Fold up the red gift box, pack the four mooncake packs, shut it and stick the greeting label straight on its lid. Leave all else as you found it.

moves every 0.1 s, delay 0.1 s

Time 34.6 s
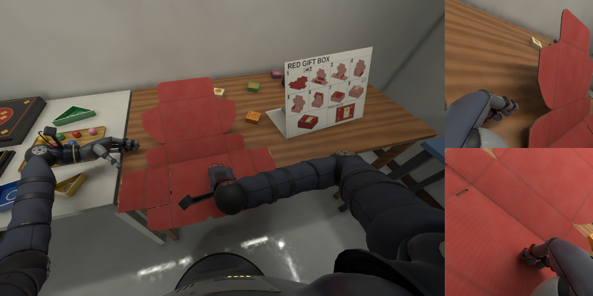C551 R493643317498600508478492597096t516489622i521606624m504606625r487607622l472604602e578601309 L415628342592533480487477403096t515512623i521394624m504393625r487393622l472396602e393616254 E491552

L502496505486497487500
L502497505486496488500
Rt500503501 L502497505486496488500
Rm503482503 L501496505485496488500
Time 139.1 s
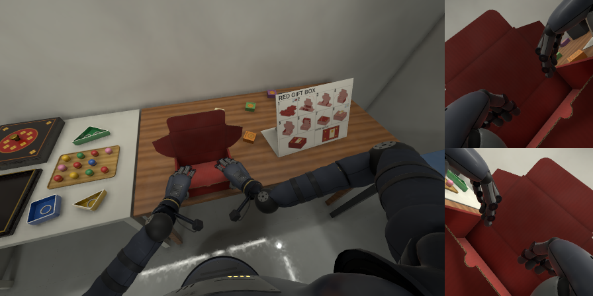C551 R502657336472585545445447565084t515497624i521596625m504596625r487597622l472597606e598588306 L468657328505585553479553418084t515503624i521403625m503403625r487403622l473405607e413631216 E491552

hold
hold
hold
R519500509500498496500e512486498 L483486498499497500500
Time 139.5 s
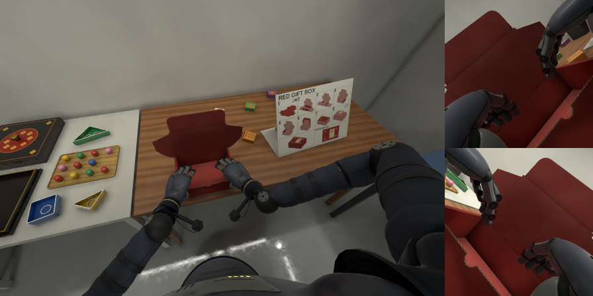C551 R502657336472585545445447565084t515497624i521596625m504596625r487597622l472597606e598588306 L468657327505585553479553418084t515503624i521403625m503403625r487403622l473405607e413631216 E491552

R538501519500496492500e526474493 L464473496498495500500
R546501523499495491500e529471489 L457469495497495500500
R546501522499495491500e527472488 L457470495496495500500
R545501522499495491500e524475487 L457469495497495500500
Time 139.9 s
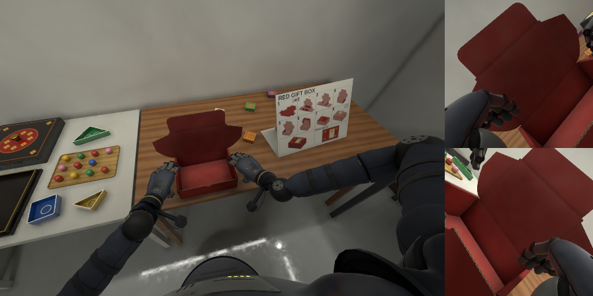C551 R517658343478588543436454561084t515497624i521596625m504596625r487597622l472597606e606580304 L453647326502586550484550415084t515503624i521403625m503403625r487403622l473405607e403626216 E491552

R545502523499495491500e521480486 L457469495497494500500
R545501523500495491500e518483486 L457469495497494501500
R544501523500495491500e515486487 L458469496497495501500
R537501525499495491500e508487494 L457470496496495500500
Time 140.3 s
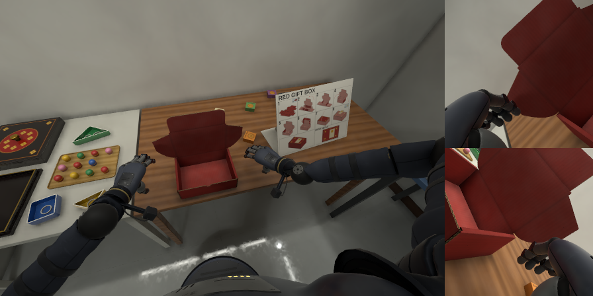C551 R537659353487590542426464556084t515497624i521596625m504596625r487597622l472597606e615571298 L434633323497589546491546412084t515503624i521403625m503403625r487403622l473405607e387615215 E491552

R527502530499495491500e499489504 L457471497496494500500
R510502537499495490500 L458472500495490501500
R496502543499495490500 L459474504493487501500
R487501548500494490500 L459475507491485500500e484475518
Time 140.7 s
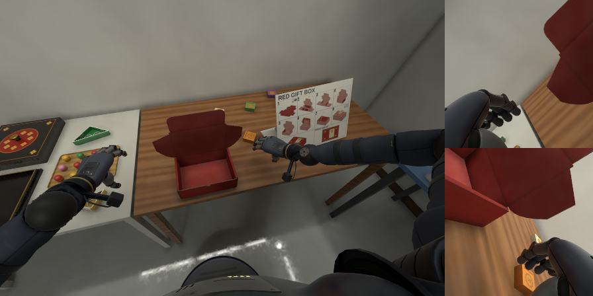C551 R546660367497592540417475550084t515497624i521596625m504596625r487597622l472597606e615566300 L416621322492592539502540408084t515503624i521403625m503403625r487403622l473405607e373598216 E491552

R484502549500494489500 L459476508490484500500
R483502549500495489500 L460476508490484501500
R483501548500495490500 L460477507490484501500
R483501548500495490500 L460477507491484501500
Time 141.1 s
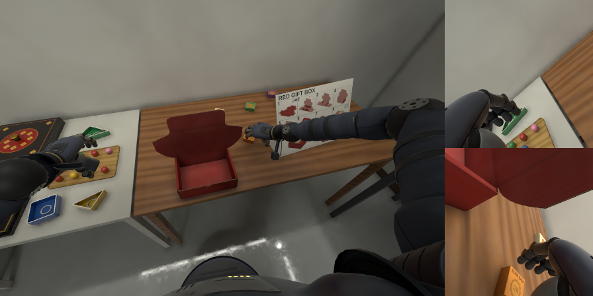C551 R540661388508592539410489543084t515497624i521596625m504596625r487597622l472597606e598564314 L398611325485596523524526406084t515503624i521403625m503403625r487403622l473405607e368589223 E491552

R485502545500495490500 L460476508491484501500
R490501528500497494500 L460477508490484501500
L459477508490484501500
L460476508491484501500
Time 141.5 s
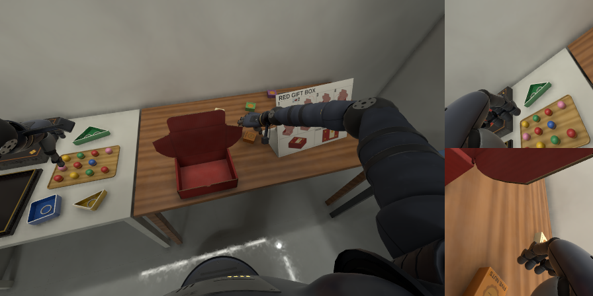C551 R535661403515591539407500538084t515497624i521596625m504596625r487597622l472597606e581569321 L383602327481598507543515411084t515503624i521403625m503403625r487403622l473405607e367586235 E491552

L461475507491484501500
R501500500 L460476508491484501500
L462479508491485501500
L476488505494490501500
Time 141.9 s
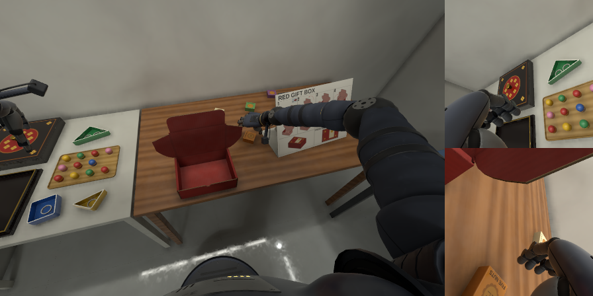C551 R535661403516591539407499538084t515497624i521596625m504596625r487597622l472597606e580569321 L363590330481597486566502425084t515503624i521403625m503403625r487403622l473405607e368583249 E491552

L492496501
hold
hold
hold
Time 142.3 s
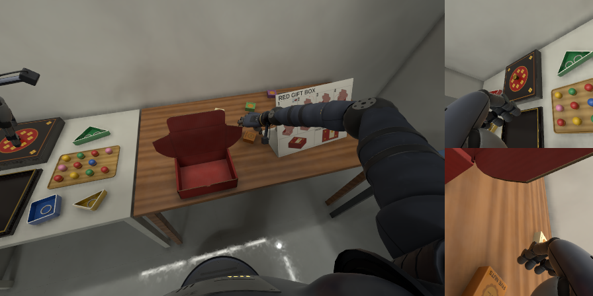C551 R535661403516591539407499538084t515497624i521596625m504596625r487597622l472597606e580569321 L359588331482597481570499429084t515503624i521403625m503403625r487403622l473405607e369581254 E491552

hold
L499500501
R501500500 L499500501
hold
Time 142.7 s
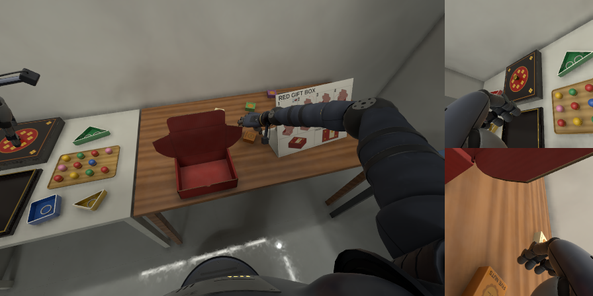C551 R535661403516591539407499538084t515497624i521596625m504596625r487597622l472597606e580569321 L359589331482597482570500429084t515503624i521403625m503403625r487403622l473405607e369581254 E491552

hold
hold
R501512500t500504501i500497501m500499500r500497500l500498501
R501522499500501500500t500509501i500495501m500498500r500496500l500497502
R501524499t500503500i500498500m500499500
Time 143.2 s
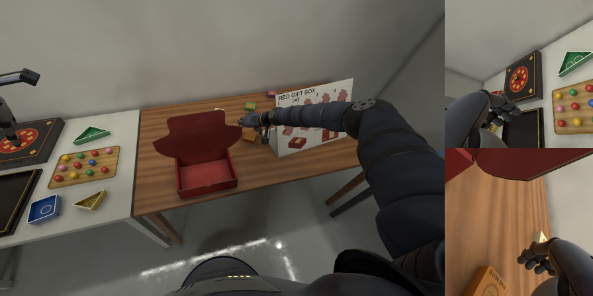C551 R535662403515591540407499538084t515497624i521596625m504596625r487597622l472597606e580571321 L359589331482597482570500429084t515503624i521403625m503403625r487403622l473405607e369581254 E491552

R500519500t500508500i500496500m500498500
R499518500t500498500i500500499m500498500 L500500500
R500517500t500498500
R500511500i500502500
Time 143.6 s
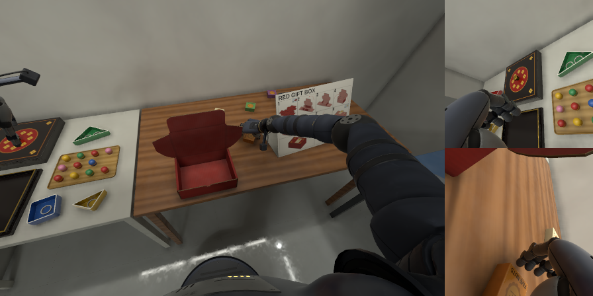C551 R536672403516591539408500539073t515505625i521591626m504594625r487593622l473593608e577581319 L359589331482597482570500429084t515503624i521403625m503403625r487403622l473405607e369581254 E491552

Rm500499500
hold
Rt500503500i500495500m500496500r500497500l500495501
Rm500495500r500496500
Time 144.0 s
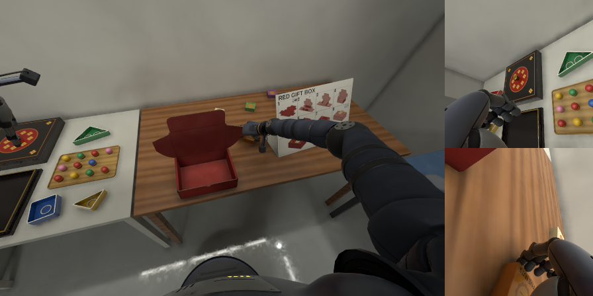C551 R535675403516591539408499539076t515502625i521593625m504593625r487593622l473593608e576584319 L359589331482597482570500429084t515503624i521403625m503403625r487403622l473405607e369581254 E491552

Rt500504500i500495500m500495500r500496500l500495501
Rt500503500i500495500m500495500r500496500l499499499
Rt500503500i500495500m500495500r500496500l499501499
Rt500503500i500495500m500495500r500496500l499503498
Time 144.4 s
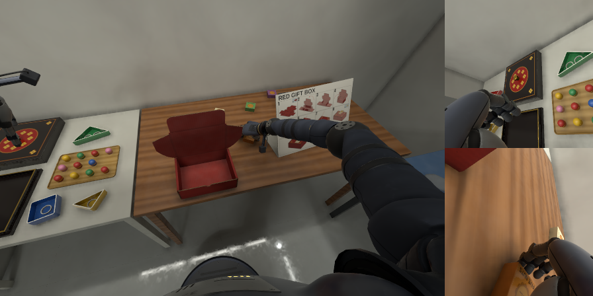C551 R535675403516591539408499539066t515505625i521587625m504587625r487589622l474583611e576584319 L359589331482597482570500429084t515503624i521403625m503403625r487403622l473405607e369581254 E491552

Rt500503500i500495500m500495500r500495500l499503498
Rt500504500i500495500m500495500r500495500l499504498
Rt500504500i500495500m500495500r500495500l499508498
Rt500504500i500495500m500495500r500495500
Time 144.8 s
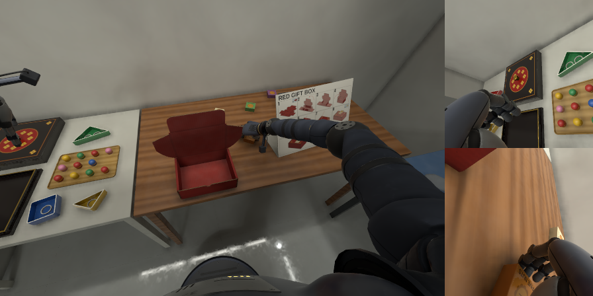C551 R535675403516591539408499539056t515509625i521580625m504580625r487582622l474583611e576584319 L359589331482597482570500429084t515503624i521403625m503403625r487403622l473405607e369581254 E491552

Ri500498500m500499500r500493500
Rt500512499i500495499m500498499
Rt501520498i500492499m500496499r500497499
Rt501522498i500491499r500497499
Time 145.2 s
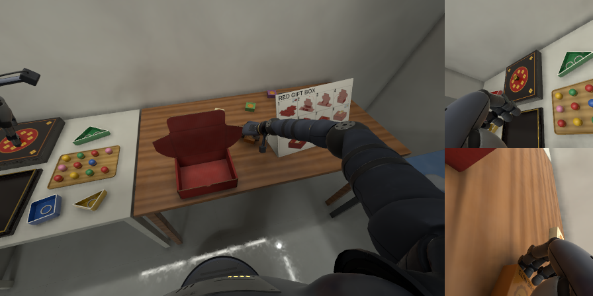C551 R536675403516591539408499539055t515509625i521578625m504579626r487578622l473590609e576584319 L359589331482597482570500429084t515503624i521403625m503403625r487403622l473405607e369581254 E491552

Rt500522497i500489499m500493499
Rl500499500e502504498
Ri500488498r501497500e504507496
Re505508495
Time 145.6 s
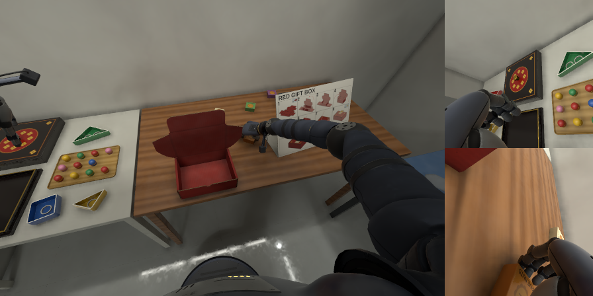C551 R535675403516591539408500539053t516511625i521579625m504579626r487578622l473589609e576584318 L359589331482597482570500429084t515503624i521403625m503403625r487403622l473405607e369581254 E491552

R500500499l500498500e504509495
Re503509495
Re503510494
Re503511494
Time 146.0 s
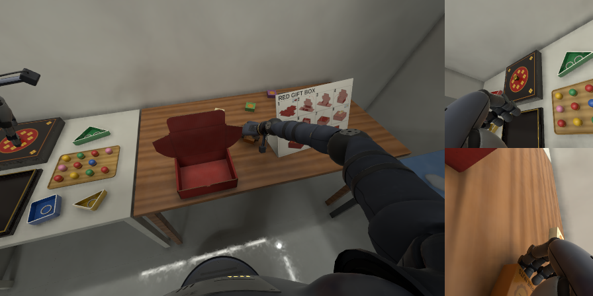C551 R535675403516591539408499538053t516511625i521578625m504579626r488578622l473587609e578588316 L359589331482597482570500429084t515503624i521403625m503403625r487403622l473405607e369581254 E491552

Rl500499500e502511494
Re501512493
Re500513493
Rl500499500e499513493
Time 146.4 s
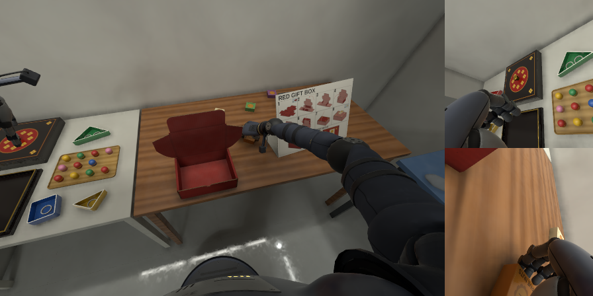C551 R535675403516591539408499539053t516511625i521578625m504579626r488578622l473586609e579593313 L359589331482597482570500429084t515503624i521403625m503403625r487403622l473405607e369581254 E491552

Re498513493
Re498513493
Re497514493
Rl500499500e495514492
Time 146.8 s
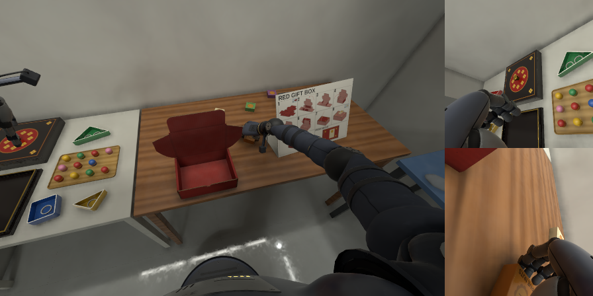C551 R536675403516591539408499539053t516511625i521578625m504579626r488578622l473585609e578598310 L359589331482597482570500429084t515503624i521403625m503403625r487403622l473405607e369581254 E491552

Re493513492
Re493513493
R500490500e500509493
R500476499e511501495
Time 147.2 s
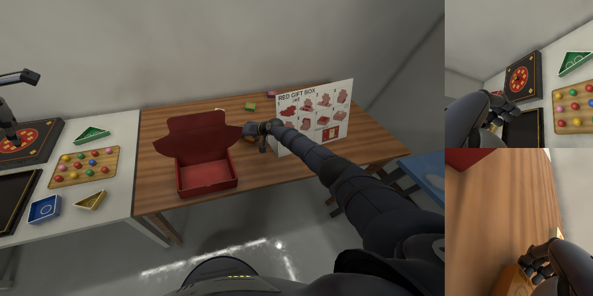C551 R535675403516591539408500538053t516511625i521578625m504579626r488578622l473584609e576604307 L359589331482597482570500429084t515503624i521403625m503403625r487403622l473405607e369581254 E491552

R504466489500498500500
R508466472500496500500t499521497l500499500
R511467461500494500500
R510468458500493500500
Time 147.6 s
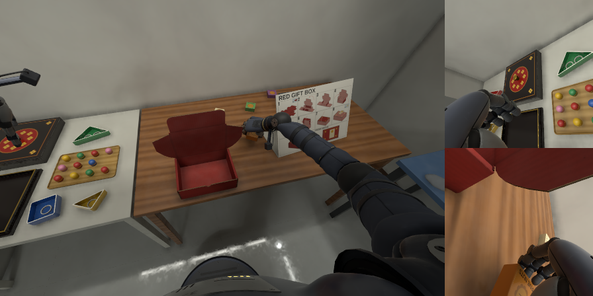C551 R538662395515590540406500535053t515511625i521578625m504579626r488578622l473584609e587604302 L359589331482597481570500429084t515503624i521403625m503403625r487403622l473405607e369581254 E491552

R509468459499493500500
R509469459499493500500
R510468459499494500500
R510468459499494501500
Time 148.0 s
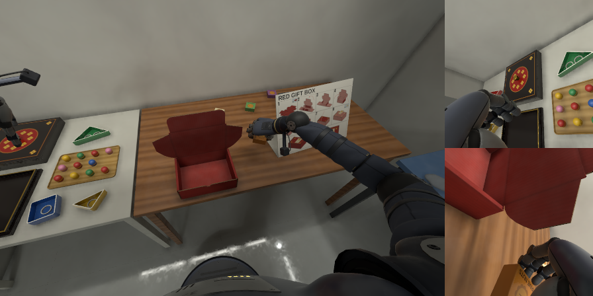C551 R541649380511590542404500526053t515511625i521578625m504579626r488578622l473583609e605600292 L359589331482597482570500429084t515503624i521403625m503403625r487403622l473405607e369581254 E491552

R510468459499493501500
R510468459499493500500
R509469460499493500500
R507470461499493500500
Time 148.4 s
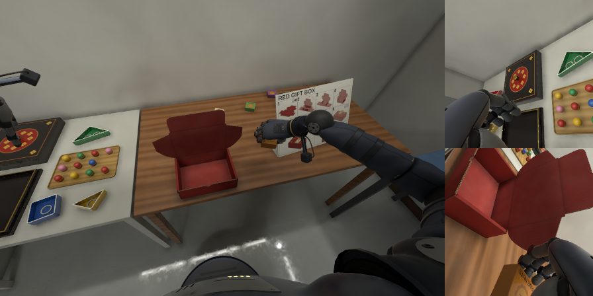C551 R546634360507590543401500516053t515511625i521578625m504579626r488578622l473583609e619590282 L358589331482597482570500429084t515503624i521403625m503403625r487403622l473405607e369581254 E491552

R498479468499493500500
R486491477499493501500
R472504489499493501500e491510511
R460515498499493500500
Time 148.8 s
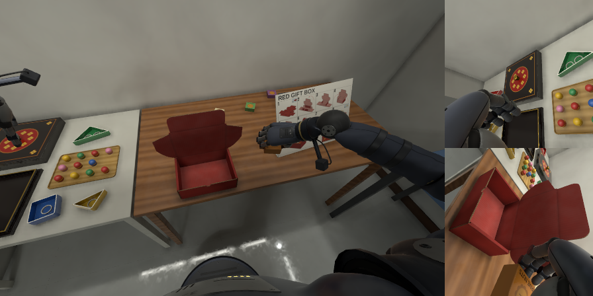C551 R543627349502590543400500506053t515511625i521578625m504579626r488578622l473583609e625582276 L358589331482597482570500429084t515503624i521403625m503403625r487403622l473405607e369581255 E491552

R454520503499492500500
R453522504500492500500
R453521503500493500500
R453521503500493500500t501521497m500493498l500499500
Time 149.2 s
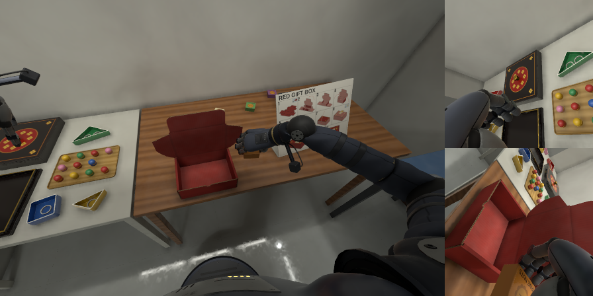C551 R523635349498591542400500495053t515511625i521578625m504579626r488578622l473583609e614594286 L359589331482597482570500429084t515503624i521403625m503403625r487403622l473405607e369581254 E491552

R454521503500492500500
R454521504501492501500
R453521504501493501500e463515517
R454521503500493500500
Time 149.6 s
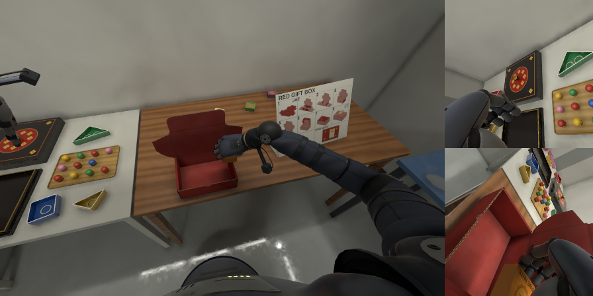C551 R503645351493591541401500483053t516511624i521578625m504579625r488578622l473582609e598604294 L359588331482597482570500429084t515503624i521403625m503403625r487403622l473405607e369581254 E491552

R468514502500495500500
R486506500
hold
hold
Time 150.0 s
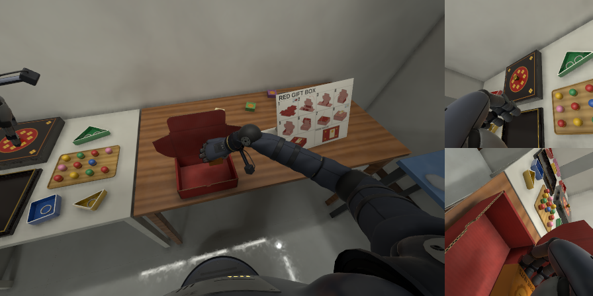C551 R492650352491591541403500478053t516511624i521578625m504579625r488578622l473582609e586608299 L359589331482597482570500429084t515503624i521403625m503403625r487403622l473405607e370581254 E491552

hold
hold
hold
L500500499
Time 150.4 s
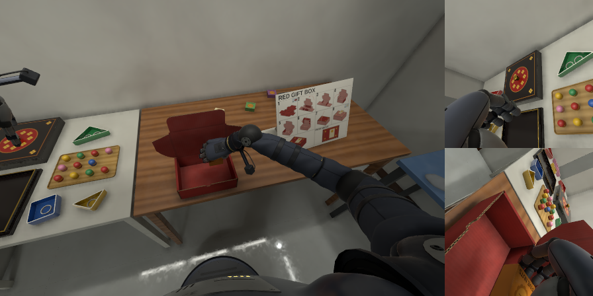C551 R492650352490591541402500478053t516511624i521578625m504579625r488578622l473582609e586608299 L359588331482597482570500429084t515503624i521403625m503403625r487403622l473405607e369581254 E491552

hold
hold
hold
R500514503
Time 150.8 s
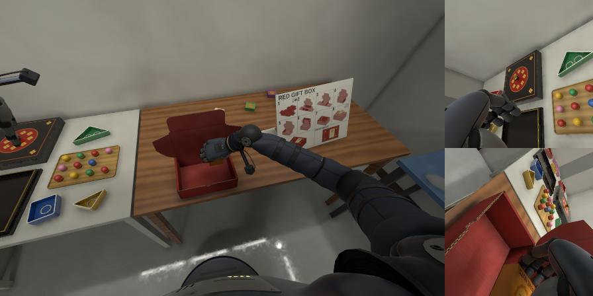C551 R492650352490591541402500478053t516511624i521578625m504579625r488578622l473582609e586608299 L359588331482597482570500429084t515503624i521403625m503403625r487403622l473405607e369581254 E491552

R499528506
R498534507
R498533507
R499533505
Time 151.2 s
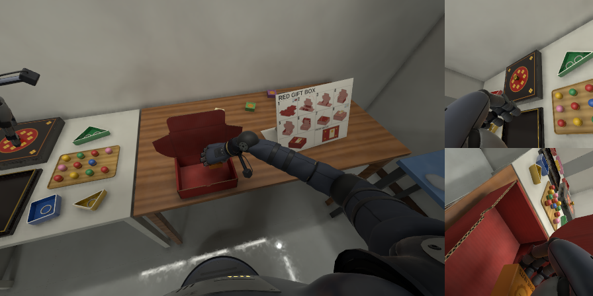C551 R491661354490591541402500478053t516511624i521578625m504579625r488578622l473582609e583611298 L359588331482597482570500429084t515503624i521403625m503403625r487403622l473405607e369581254 E491552

R499532503
R500524501
R500514500t500516498i500492499m500495499l500499500
R500506500t500506500i500497500m500498500r500499500
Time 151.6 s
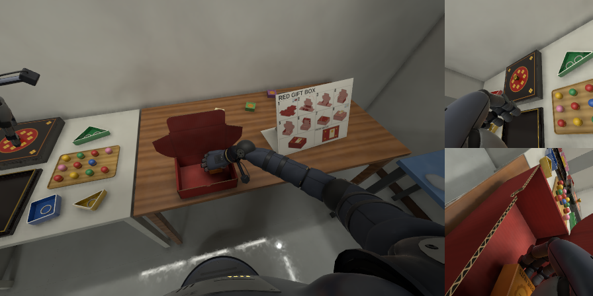C551 R491673356490591541402500478053t516511624i521578625m504579625r488578622l473582609e579615296 L359588331482597482570500429084t515503624i521403625m503403625r487403622l473405607e369581254 E491552

Rt500499500i500501500m500501500r500501500l500501500
Rt500498500i500502500m500502500r500503500l500503500
Rt500497500i500503500m500504500r500504500l500505500
Rt500496500i500504500m500504500r500505500l500505500
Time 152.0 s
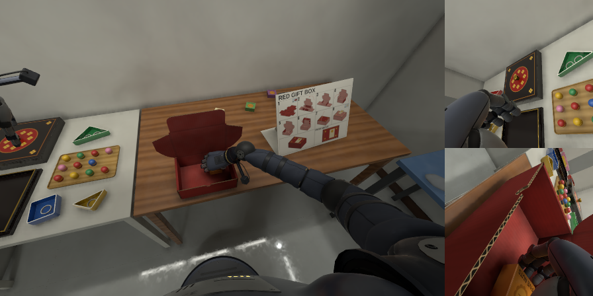C551 R491674356490591541402500478057t516508624i521580625m504580625r488579622l473584609e579615296 L359588331482597482570500429084t515503624i521403625m503403625r487403622l473405607e369581254 E491552

Rt500494500i500508500m500508500r500509500l500506499
Rt499498500
hold
hold
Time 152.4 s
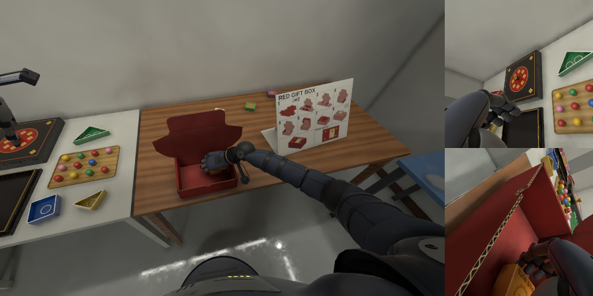C551 R491674356490591541402500478069t515504625i521588625m504588626r488588622l473590608e579615296 L359588331482597482570500429084t515503624i521403625m503403625r487403622l473405607e369581254 E491552

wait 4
R501497499
R501479498
R501459497e513487507
R501449494e516484509
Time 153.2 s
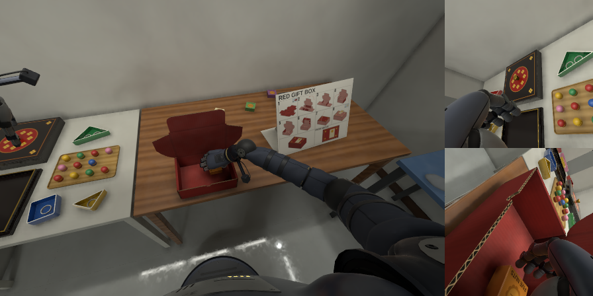C551 R491671355490591541402500478069t515504625i521588625m504589625r488589622l473591608e580614296 L359589331482597482570500429084t515503624i521403625m503403625r487403622l473405607e369581254 E491552

R506453492t500496500i500505500m500504500r500505500l500504499
R523471498499504500500t500493500i500508500m500508500r500508500l500507498
R542489506499508500500m500507500
R551499510498509500500
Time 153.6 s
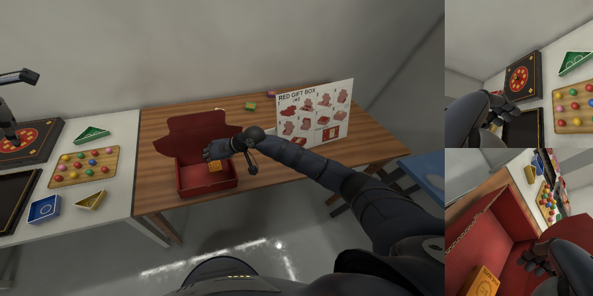C551 R498652354492591541402500482080t515500625i521594625m504594626r488595622l472596607e589608298 L359589331482597482570500429084t515503624i521403625m503403625r487403622l473405607e369581254 E491552

R553500511498509501500
R552501511499509500500
R551500510499509500500e529484485
R551500510498509500500
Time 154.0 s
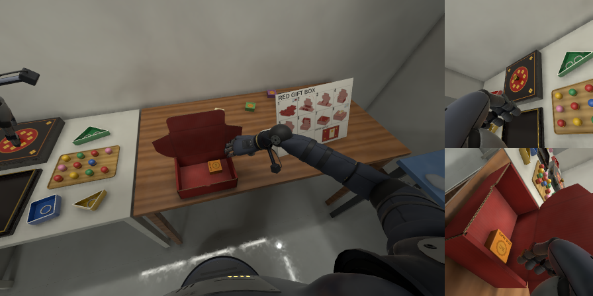C551 R520652358497592540400499495084t515497624i521596625m504596626r488597622l473596606e602604290 L359588331482597482570500429084t515503624i521403625m503403625r487403622l473405607e369581254 E491552

R552500511498510500500
R549500512499510500500
R544499517499510500500
R530500527498512500500
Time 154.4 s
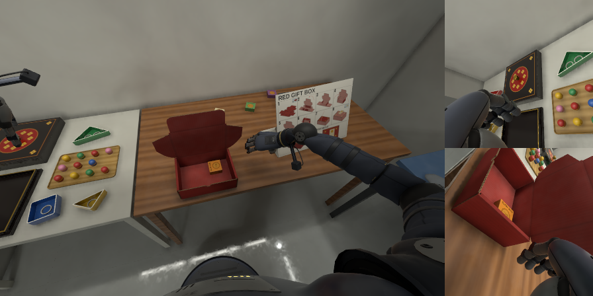C551 R542652363502592538401498510084t515497624i521596625m504596626r488597622l473596606e613597284 L359589331482597482570500429084t515503624i521403625m503403625r487403622l473405607e369581254 E491552

R515500537498514500500
R502499546498516500500
R496498552498517500500
R493498554498517500500
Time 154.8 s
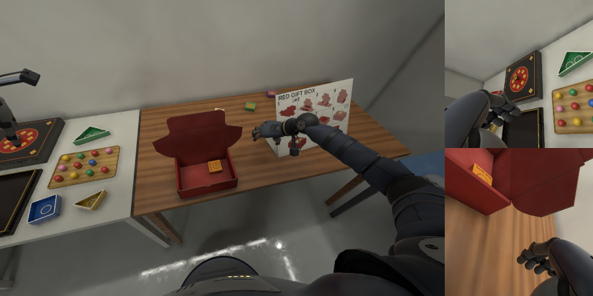C551 R548652380510594534405498531084t515497624i521596625m504596626r488597622l473596606e609598289 L359589331482597482570500429084t515503624i521403625m503403625r487403622l473405607e369581254 E491552

R493499550498516500500
R495499531499510499500
hold
R500499500
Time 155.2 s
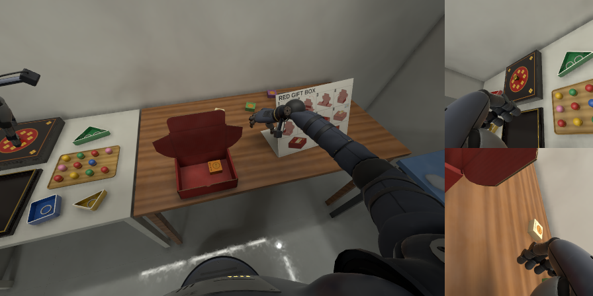C552 R547652396516595528412500548084t515497624i521596625m504596625r488597622l473596606e594599301 L359589331482597482570500429084t515503624i521403625m503403625r487403622l473405607e369581254 E491552

hold
R500500500
hold
B503500502
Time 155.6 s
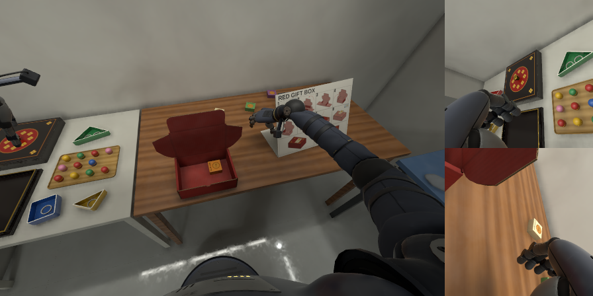C551 R547651397516594529412500548084t515497624i521596625m504596625r488597622l473596606e594599302 L359589331482597482570500429084t515503624i521403625m503403625r487403622l473405607e369581254 E491552

B513500508
B527500517
B541501527
R497504505 L497504505 B551502534
